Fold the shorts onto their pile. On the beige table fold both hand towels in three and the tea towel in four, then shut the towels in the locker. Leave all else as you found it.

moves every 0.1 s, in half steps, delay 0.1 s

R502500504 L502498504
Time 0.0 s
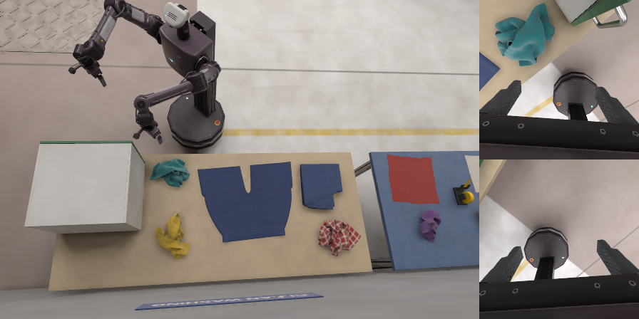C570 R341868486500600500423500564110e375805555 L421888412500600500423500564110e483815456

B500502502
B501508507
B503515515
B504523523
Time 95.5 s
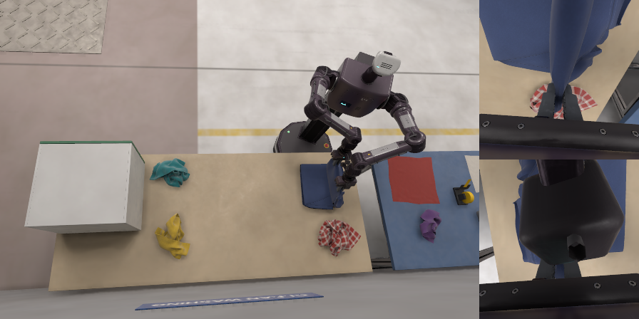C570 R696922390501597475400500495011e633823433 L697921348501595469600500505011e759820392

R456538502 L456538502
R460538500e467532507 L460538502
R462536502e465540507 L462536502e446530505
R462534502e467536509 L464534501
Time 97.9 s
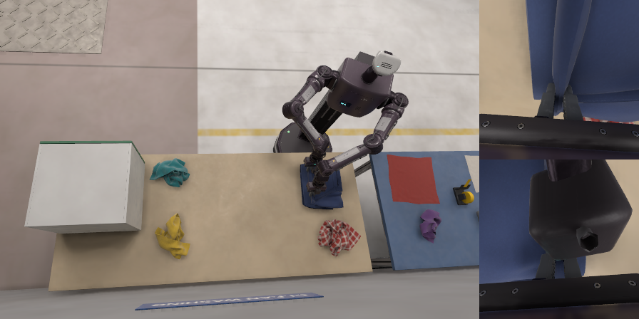C570 R663951388502597474400500495018e610843442 L665951346502595469600500506011e722852400

R486498501 L486498501
R490496501500500502510 L492496501498500500511
R492494501 L494494505
R494494503500500500509 L497494506500500500509
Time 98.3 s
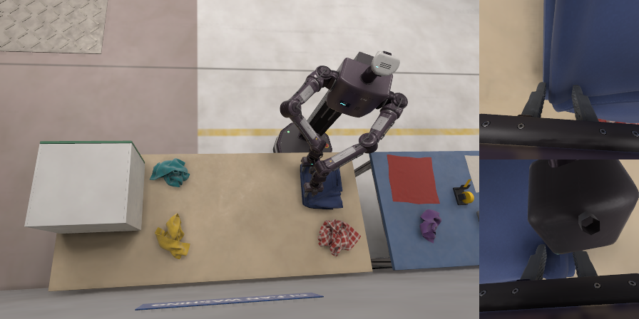C570 R659951388502597474400500495041e608843443 L660951346502595469600500506041e718855403

R494494503 L498492504
R496492500 L499490506
R498478500 L501478508500498502500
R500464502500500502504 L505464510500496502503
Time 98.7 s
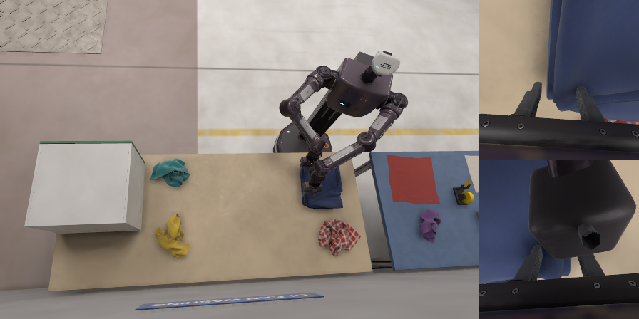C570 R658950388502597474400500495050e607842445 L659949346502595469600500506050e717855404

R500450502 L507448509
R500442500e497466508 L509440511500498500500
R498440502500498500500e497464510 L509440511500494500500
R498442502502496502500e497468510 L511442511500488500503
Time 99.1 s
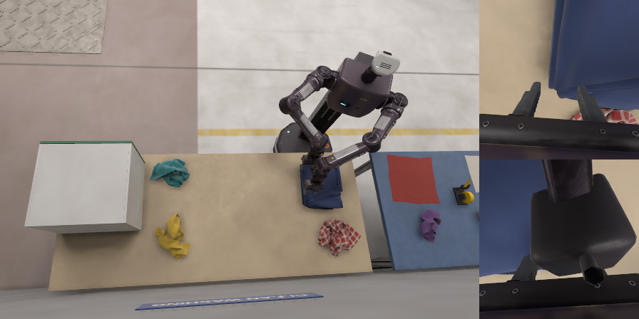C570 R657940388501597474400500495054e605836447 L659939348502595469600500508053e721847401

R498446502506490501500e503468506 L515444511502480502500
R496448502508486503504e504470504 L519446510504470502500
R496448502510484503500e508472501 L525450510504466502500
R496448502510482503505 L529450511504466502503e506472501
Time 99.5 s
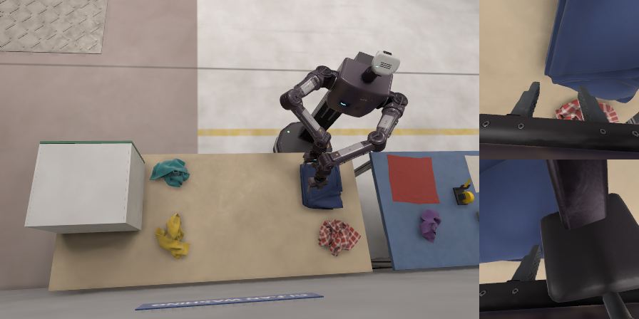C570 R656928388502597478401499488054e605829449 L662927350506596471597501523056e723840400

R494448505508482503500 L537448511502468502500e510458499
R493448507509484505506 L541446510502468502500e514450501
R493448507511484505500 L547448512504466504500e522450498
R493448507510482503500 L553448511504466504500e526450498
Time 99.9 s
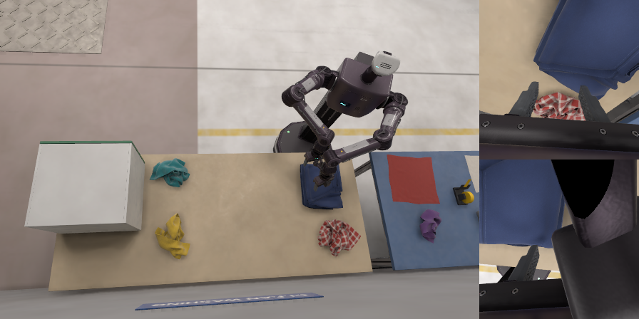C570 R654916389501599485403498475060e606822451 L668916352511596475589502546059e726831399

R491448507510482503500 L557448511504466502500e530450501
R489448509511484505500 L561448510504466502503e532450503
R489448509509484505500e520462504 L565448512504468502500e539448504
R489446509508482503504e525454506 L569446510504468502504e543446508
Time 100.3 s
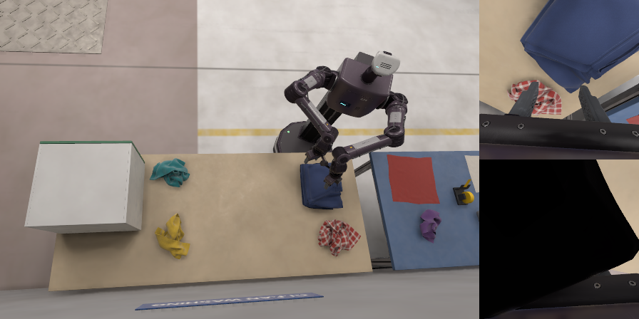C570 R651905390500600493408497462060e608815452 L680905354514597481574502568059e735818399

R489446511510482503500e525458506 L573448511504466502500e545444514
R487448511510484503505e529458505 L577448511504466504500e548444518
R485448509508484503500e533454509 L583446510504466502500e556452517
R485446511509484505500e537454509 L586446512504466502503e558456519
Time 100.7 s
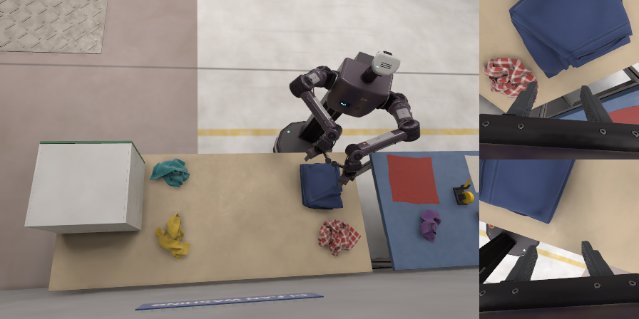C570 R648894392499600500414499450065e613805455 L695894356516598487554502584063e747805401

R485446511511484505500e537460507 L589448512504468502500e562464518
R485450511510484503500e537464507 L587450510504470502500e560470518
R489468507506490501500e526478504 L555470507502480502500e531482513
R496490504 L518490504
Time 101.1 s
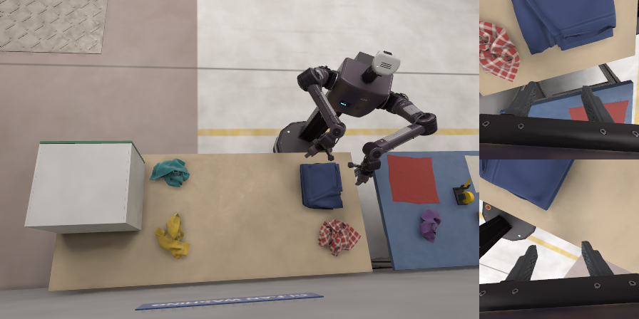C570 R645882394495600506421500439065e619796459 L714882358517598494532500595066e762796406

hold
hold
hold
R502498504 L500498504
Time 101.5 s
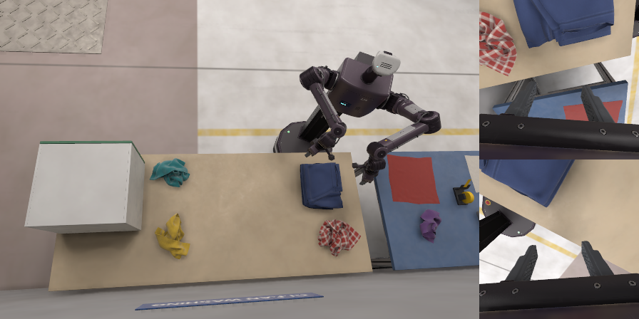C570 R644881394495600507421501438065e621795459 L716881358516599495529500596066e764795407

hold
hold
L500498504
hold
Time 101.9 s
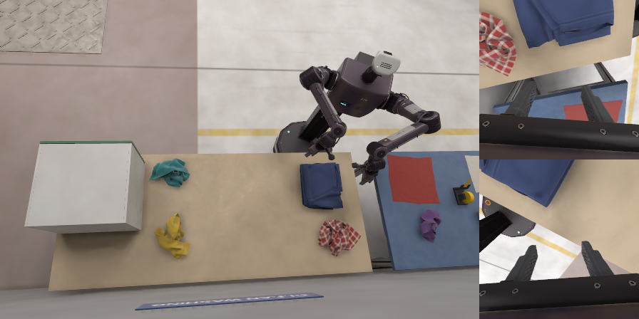C570 R644881394495600507421500438065e621795459 L716881358517598495529500596066e764795407

hold
hold
R500494504 L502494504
R500482504e504484496 L502482504e492486497
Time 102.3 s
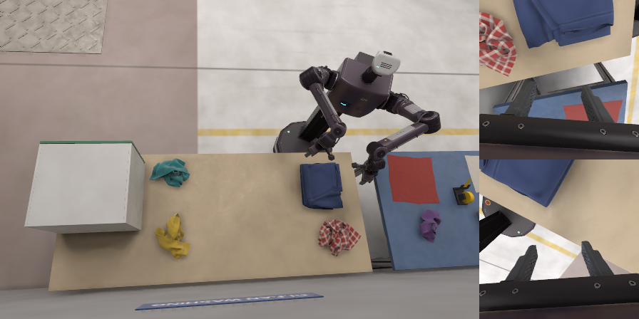C570 R644881394495600507421501438065e621795459 L716881358517598495529500596066e764795407

R502466502e503468494 L500466502e491470495
R502452502e503458494 L500452502e490460497
R500446504e506458495 L502446504e490458501
R500452504e506460495 L502452504e492462499
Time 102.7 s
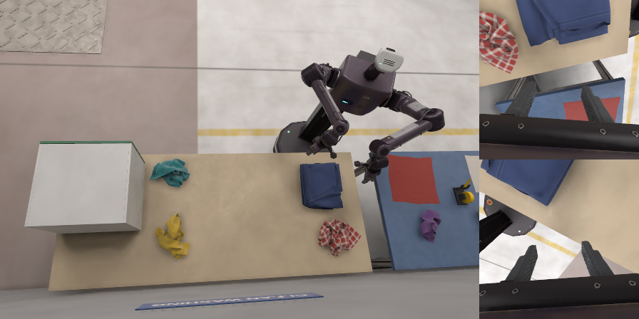C570 R644873394495600507421500438065e621788459 L716873358517598495529500596066e763788407

R500458504e503462494 L500458504e492464497
R500462502e503462492 L500462502e491464495
R500464502e501462492 L500464502e491464495
R502474502e499468490 L500474502e493468493
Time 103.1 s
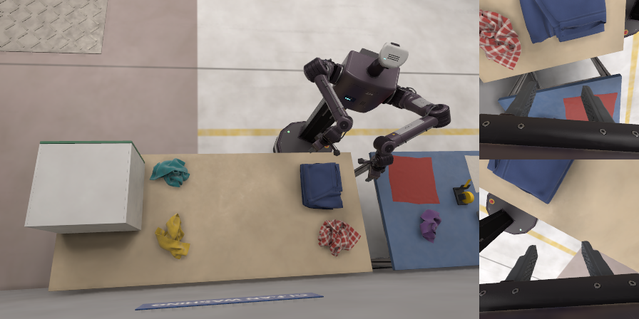C570 R644863394495600507421500438065e621779460 L716863358517598495529500596066e763779408

L502488504
hold
R500498504
hold
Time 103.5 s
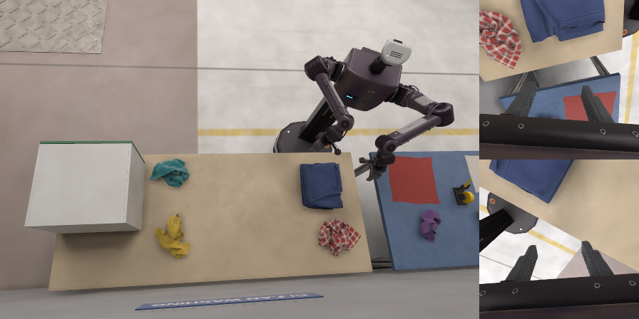C570 R644861394495600507421501438065e621775459 L716861359517598495529500596066e764775407

hold
hold
B501498500
B502494500
B503490501
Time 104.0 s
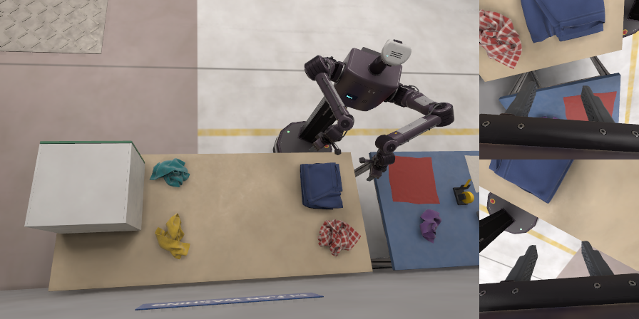C570 R644861394495600507421500438065e620775459 L716861359516599495529500596066e763775407

B505486501
B506482501
B507478502
B509475502
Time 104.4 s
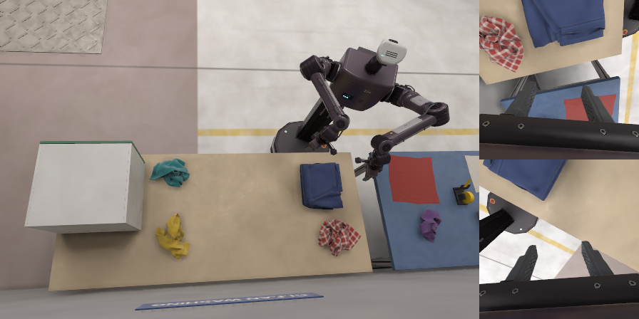C570 R637861394495600507422500438065e614775459 L709861358516599495529500596066e757775407

B510472502
B511468503
L498498502 B512465503
B514462503
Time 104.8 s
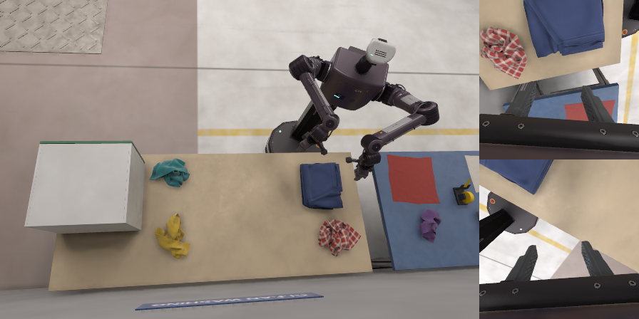C570 R624861393495600507422500437065e601775458 L697861359516599495528500596066e745775408

B515458503
B515455504
B516453504
B517450504
